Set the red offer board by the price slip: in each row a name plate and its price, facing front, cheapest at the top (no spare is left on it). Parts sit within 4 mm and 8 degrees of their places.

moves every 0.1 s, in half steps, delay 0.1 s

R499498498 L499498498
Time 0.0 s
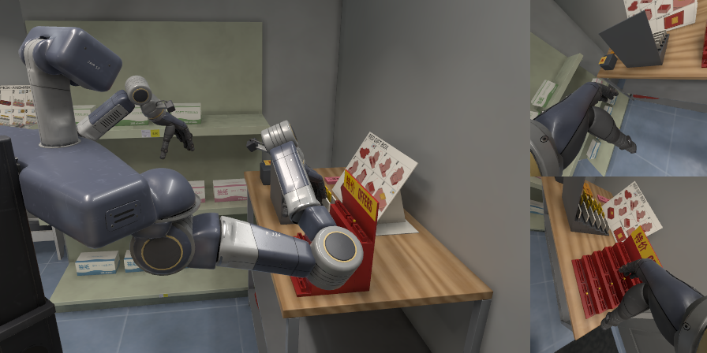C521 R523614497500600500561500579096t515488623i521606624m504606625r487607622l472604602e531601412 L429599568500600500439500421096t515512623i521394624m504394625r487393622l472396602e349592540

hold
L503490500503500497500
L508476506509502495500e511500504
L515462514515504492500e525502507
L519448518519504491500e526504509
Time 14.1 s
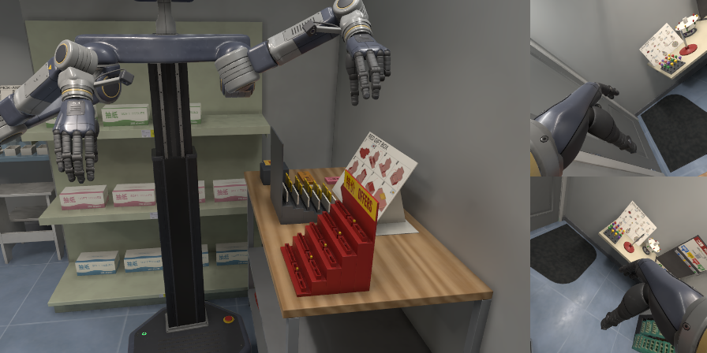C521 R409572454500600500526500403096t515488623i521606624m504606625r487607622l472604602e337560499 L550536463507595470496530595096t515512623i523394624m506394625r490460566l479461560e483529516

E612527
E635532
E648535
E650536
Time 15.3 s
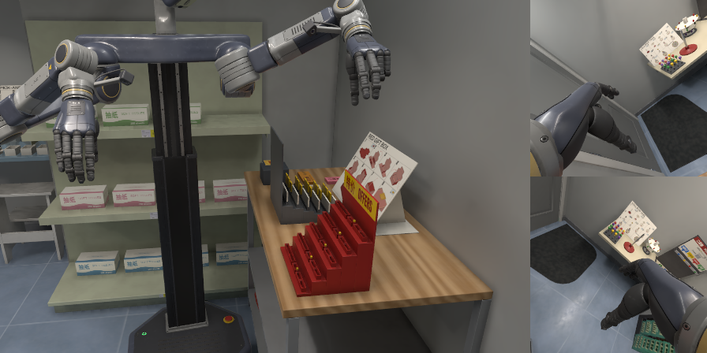C521 R409572454500600500526500403096t515488623i521606624m504606625r487607622l472604602e337560499 L550536463507595470496530595096t515512623i523394624m506394625r490460566l479461560e483529516

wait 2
L500512518496486504500t500498501i500503501m500502500
L501528536495472511500t500490501i500513501m500510500
L501540554491460515500t500489501i500514501m500512500
L500550566490450517500t500487501i501511500m500512500
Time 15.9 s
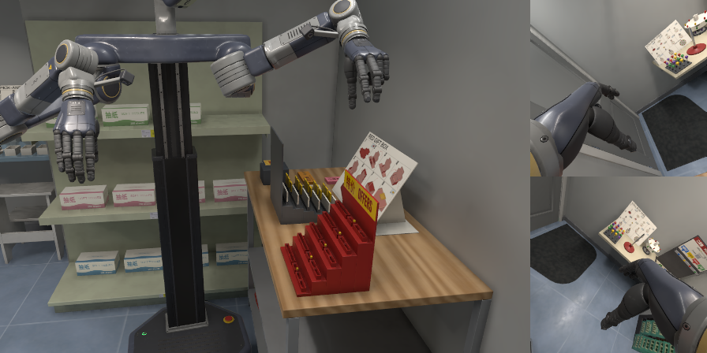C521 R409572454500600500526500403096t515488623i521606624m504606625r487607622l472604602e337560499 L550539466507595469485532594095t515508624i523400626m506398625r490460566l479461560e479532515

L501558576488440519500t500488500i501510500m500512500e430544500
L502564584486434519500t500488500i500511500m500512500e426546507
L502566588486432517500t500489500i500511500m500512500e425554511
L502564588486432517500t500489500i500511500m500512500e429556517
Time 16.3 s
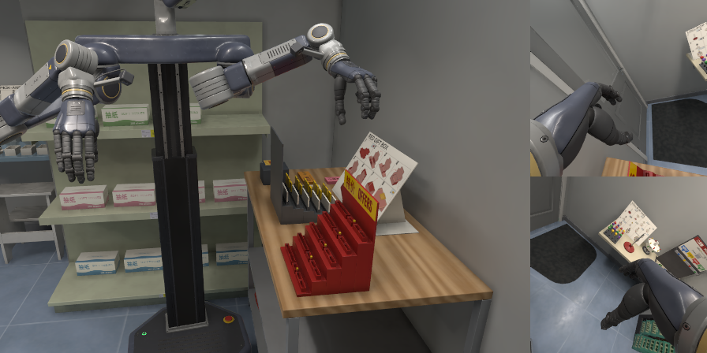C521 R409572454500600500526500403096t515488623i521606624m504606625r487607622l472604602e337560499 L551551481509592463444535575062t515492625i524416626m506414625r490460566l479461560e464541515

L502564590484430518500t500490500i500512500m500512500e428554523
L505562592485430515500t500491500i500513500m500512500e434546528
L505560592485430515500t500490500i500512500m500512500
L505558592486430517500t500490500i500507500m500505500
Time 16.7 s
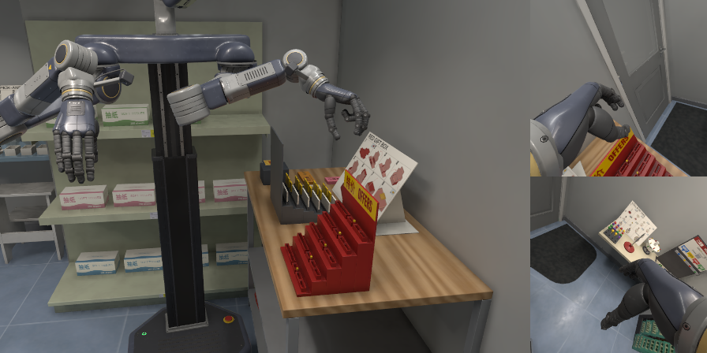C521 R409572454500600500526500403096t515488623i521606624m504606625r487607622l472604602e337560499 L552565500518589458411532532034t515480625i524431626m506430625r490460566l479461560e449552520

L505558592486430519500t500490500i500504500m500505500
L505554592488430519500t500497499i500503499m500503499r500500499
L505552594488430519500t500494498i499505498m500506498r500500498l500500498
L503552594486430519500t500498499i500501499m500501499r500499500l500501500
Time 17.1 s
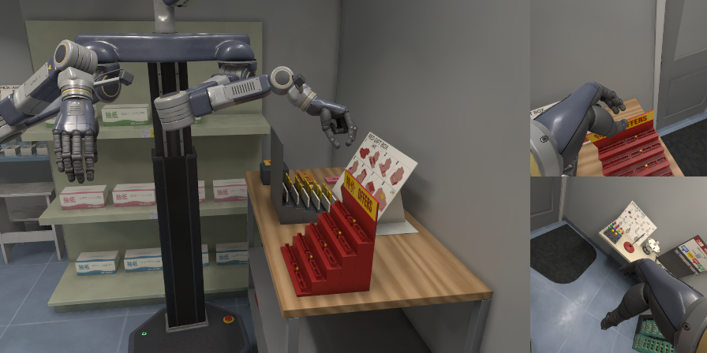C521 R409572454500600500526500403096t515488623i521606624m504606625r487607622l472604602e337560499 L553579523528587461406518472015t515469624i524440625m506438625r490460566l479461559e438557526

L501552592488430517500t500494499i500501500m500501500r500499499l500500499e500496498
L501552592490430517500t500492498i500502499m500502499r500500497l500500498
L499552593490430517500t501491498i499504499m500503499r500500497l501500497
L496550587492434517500t500505502i500497501m500498501r500500502l500500502
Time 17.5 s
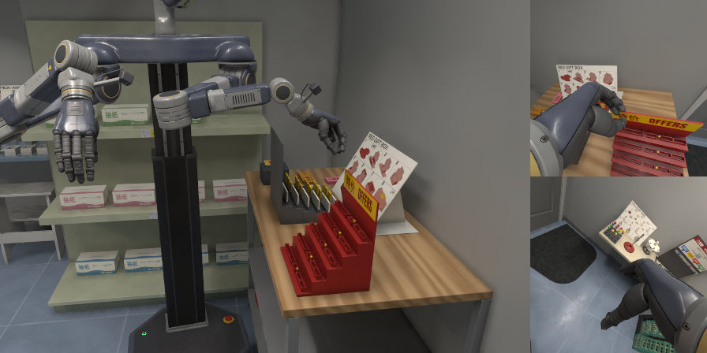C521 R409572454500600500526500403096t515488623i521606624m504606625r487607622l472604602e337560499 L553590543536588468431502427004t515461622i523443624m506441624r490460563l479461557e441557524

L497532555497458510500m500498502r500500502l500500502
Lt499507502r500500502
L500500504500498502500r500500501l500500501
L500500502
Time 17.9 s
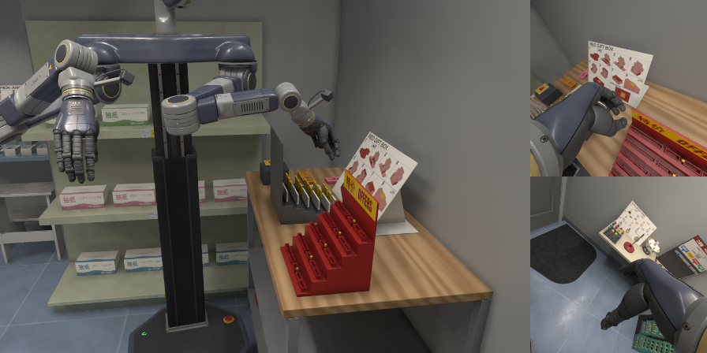C521 R409572454500600500526500403096t515488623i521606624m504606625r487607622l472604602e337560499 L552596552538589475452496413012t515467624i524440625m506440625r490460565l479461559e444559523

L501504508500496502500
L498522538497470506500e525500490
L495542573495444514500e554502477
L496552587496432516500e578508473
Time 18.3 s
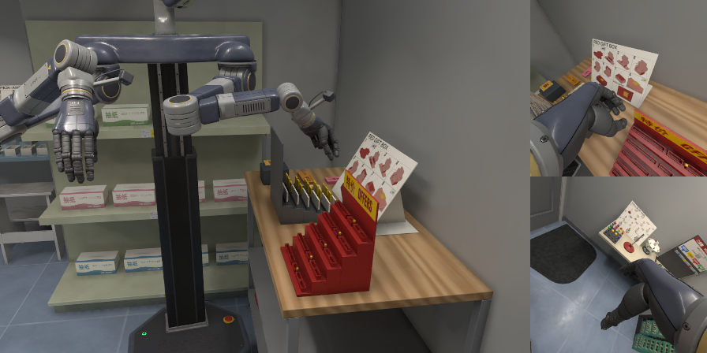C521 R409572454500600500526500403096t515488623i521606624m504606625r487607622l472604602e337560499 L551599558538590480466493406012t515467624i524439625m506440625r490460566l478461560e450559520

L496556589498430518500e594510473
L494556589498430520500e608510478
L494554589498430520500e623512487
L494554589498430520500e632512498
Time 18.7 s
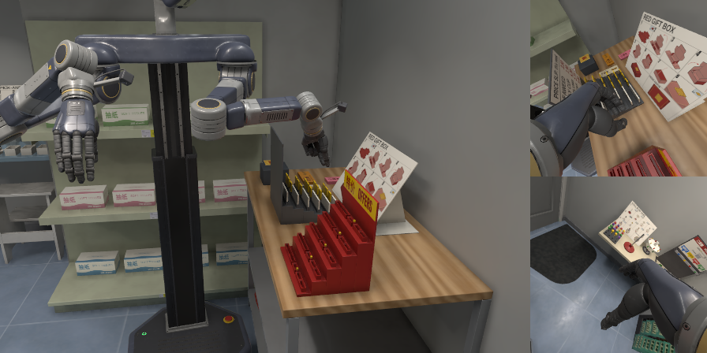C521 R409572454500600500526500403096t515488623i521606624m504606625r487607622l472604602e337560499 L550611577531595496519490402012t515467624i524439625m506440625r490460566l478461560e473561516

L494554589498430520500e640514513
L496552587498430520500e645516531
L496552587498432520500e645518549
L496552587498432520500e643522569
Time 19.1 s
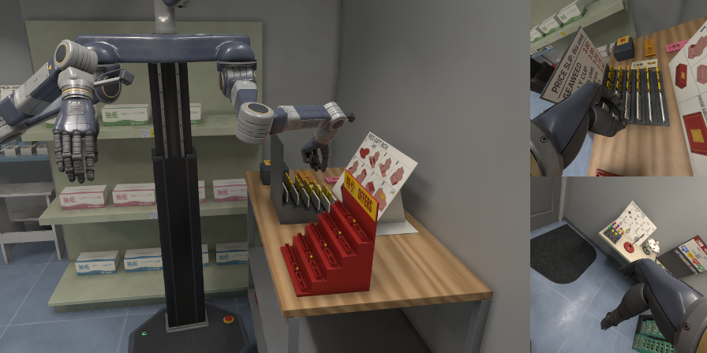C521 R409572454500600500526500403096t515488623i521606624m504606625r487607622l472604602e337560499 L548623597514599507567496426012t515467624i524439625m506440625r490460566l478461560e505565522

L498552585498432520500e637522590
L496552585498430520500e629520609
L496550585496432520500e616520628
L497548581494436521500e595520638
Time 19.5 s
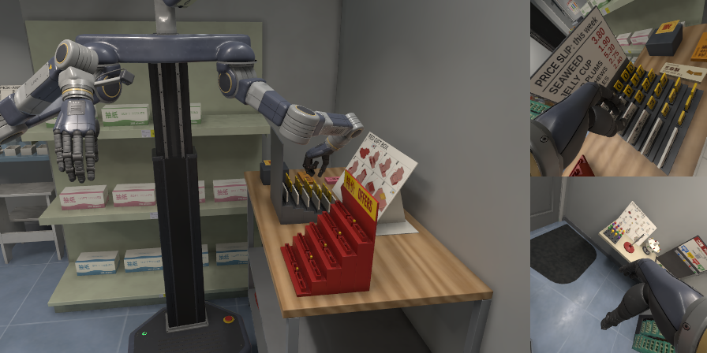C521 R409572454500600500526500403096t515488623i521606624m504606625r487607622l472604602e337560499 L547634612496600509593507464012t515467624i524439625m506440625r490460566l478461560e527568538

L497544573494442519500e573518642
L497540558495454514500e548514624
L496536543497466508500
L496528522496480504500
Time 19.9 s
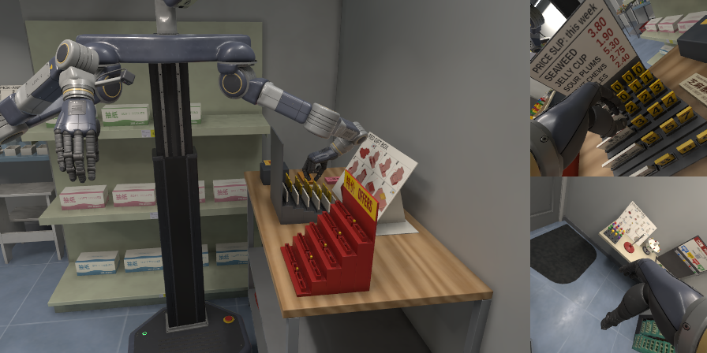C521 R410572454500600500526500403096t515488623i521606624m504606625r487607622l472604602e337560499 L546644628478598499597522508012t515467624i524439625m506440625r490460566l478461560e545573573

L497520508498492500500
L498512502
hold
hold
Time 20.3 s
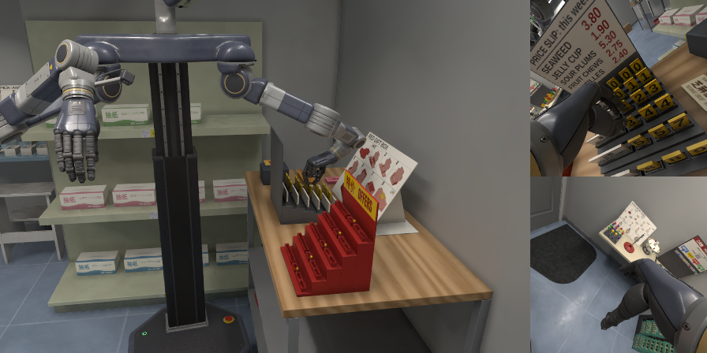C521 R409572454500600500526500403096t515488623i521606624m504606625r487607622l472604602e337560499 L546648630477597496596523515012t515467624i524439625m506440625r490460566l478461560e545575577

hold
hold
hold
L498498502
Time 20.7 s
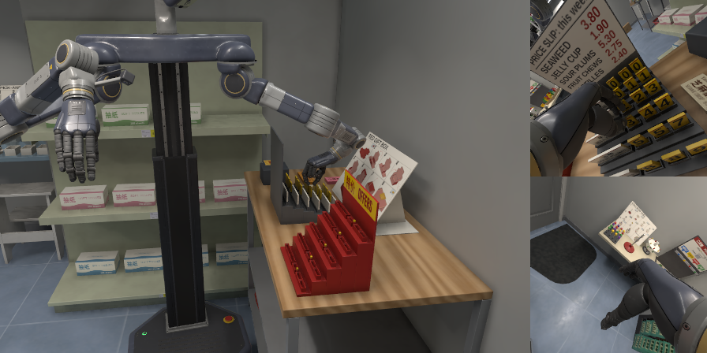C521 R409572454500600500526500403096t515488623i521606624m504606625r487607622l472604602e337560499 L546648630478597496596523514012t515467624i524439625m506440625r490460566l478461560e545575577

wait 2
L496510500
L496522500
L498528500
L498526500
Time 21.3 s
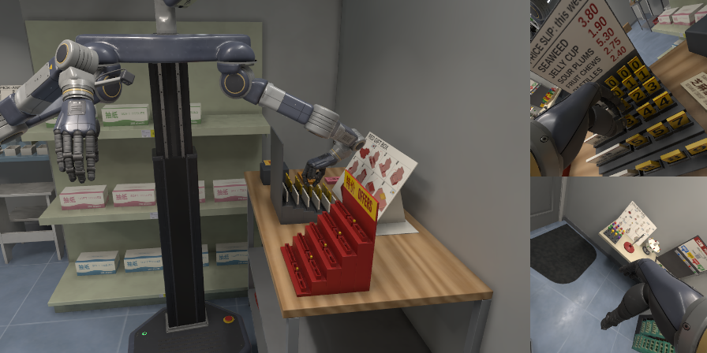C521 R409572454500600500526500403096t515488623i521606624m504606625r487607622l472604602e337560499 L546651630478597496596523514012t515467624i524439625m506440625r490460566l478461560e545576577

L498516500
hold
hold
L496498502
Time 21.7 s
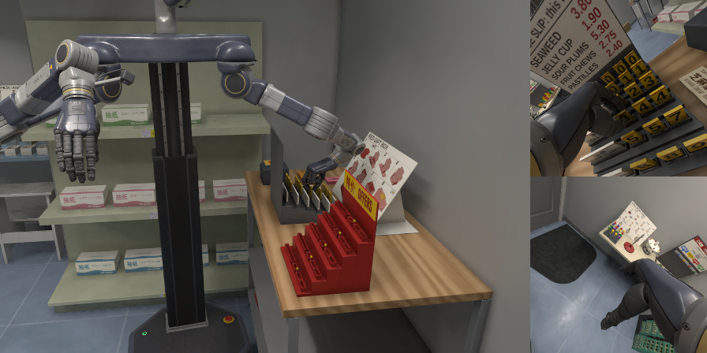C521 R409572454500600500526500403096t515488623i521606624m504606625r487607622l472604602e337560499 L546655630478597497596523514012t515467624i524439625m506440625r490460566l478461560e544578579

Lt500496500i500504500m500504500
Lt500495500i500505500m500505500
Lt500495500i500505500m500505500
Lt500495500i500505500m500505500
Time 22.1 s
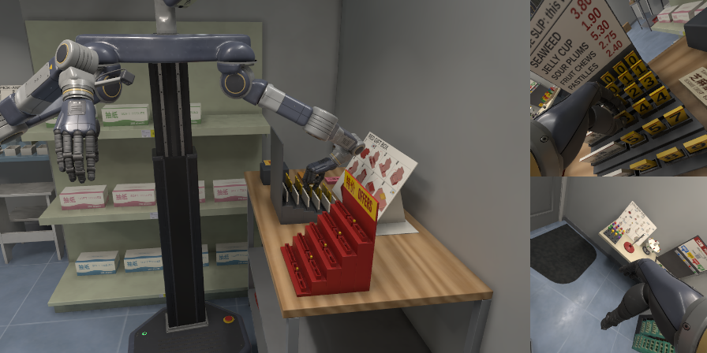C521 R409572454500600500526500403096t515488623i521606624m504606625r487607622l472604602e337560499 L546655630478597497596522514004t515463625i524444626m506444626r490460566l478461560e544578579

Lt500500499i500505500m500505500
Lt500497499i500502499m500501499
Lt501492497i499502498m500502498r500500499l500500499
Lt501486496i499503498m500503497r500500497l501500497
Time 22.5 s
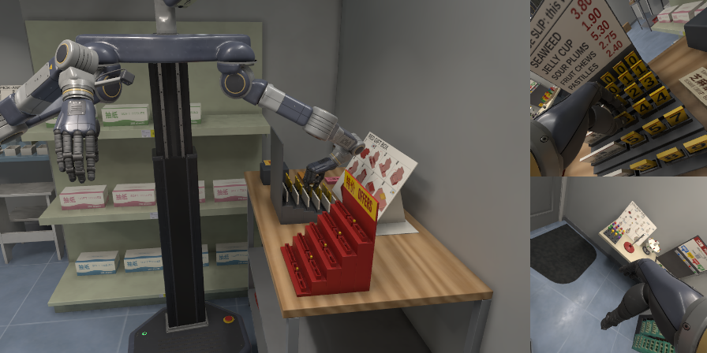C521 R409572454500600500526500403096t515488623i521606624m504606625r487607622l472604602e337560499 L546654630478597497596522514002t515463624i524446625m506446626r490460566l478461559e544578579

Lm500505497
Li499505498r500500497l501499497
L498496500t501490496r500500497
L498480500500502500500l500500498e505488489
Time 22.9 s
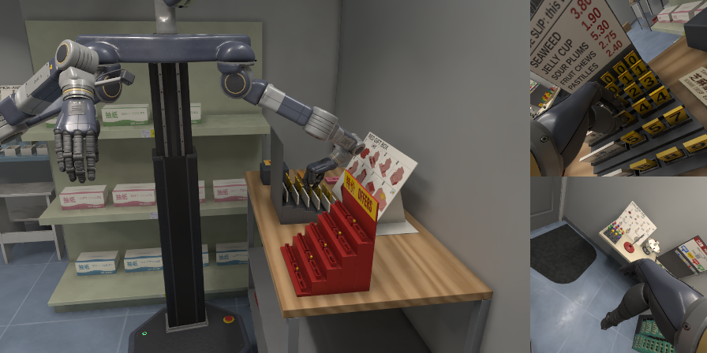C521 R409572454500600500526500403096t515488623i521606624m504606625r487607622l472604602e337560499 L546655630478597497596522514001t515461624i524445625m506445625r491460562l479460556e544578579

L498462498500508500500r500500497l500500498e506480473
L495450490500518500500
L494444482500530502500r499500497l500499498
L492440475498540502500
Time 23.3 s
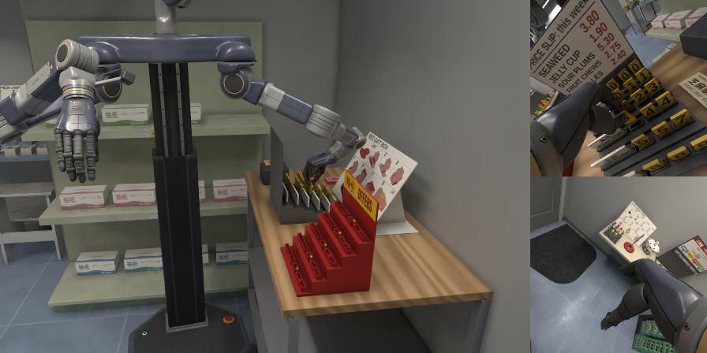C521 R409572454500600500526500403096t515488623i521606624m504606625r487607622l472604602e337560499 L546646629478597499597522505001t515461624i524446625m506445625r491460559l479460554e544575572

L489440469498548502500e463486401
L488446461498552502500r500499499l500499498e450486396
L490454453498554502500e438488397
L489466445498556502500
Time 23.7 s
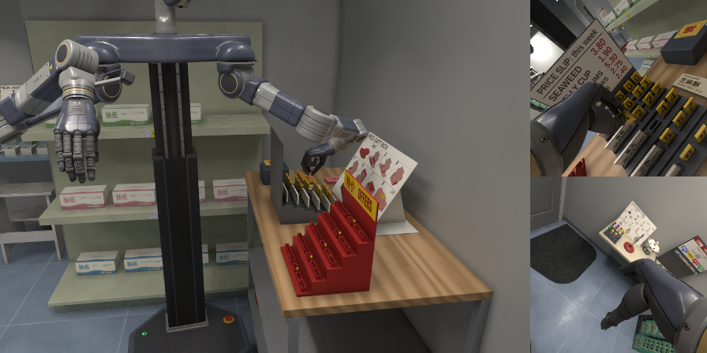C521 R409572454500600500526500403096t515488623i521606624m504606625r487607622l472604602e337560499 L544633619478597507590523464001t515461624i524446625m506445625r490459557l478459551e533571546

L490476437496554500500r500499499
L487484429496554500500
L487492423496554502500e392494424
L484498417496554502500r500498499e385490434
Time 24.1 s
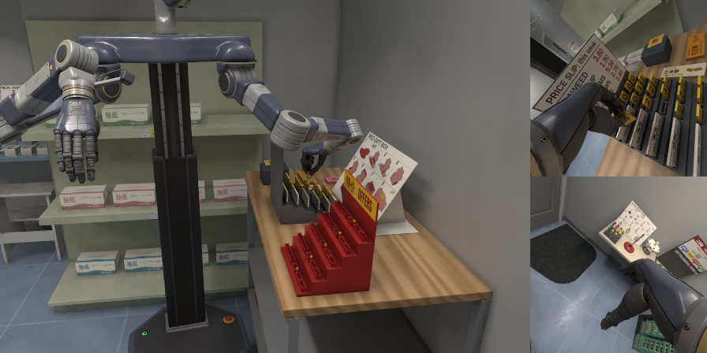C521 R409572454500600500526500403096t515488623i521606624m504606625r487607622l472604602e337560499 L542629606481597512571522434001t515461624i524446625m506445625r490458556l478459551e517571531

L484502411496554502500e377492447
L479504406496554502500e366494460
L473504404498554500500e361490473
L469506404498554500500e360490487
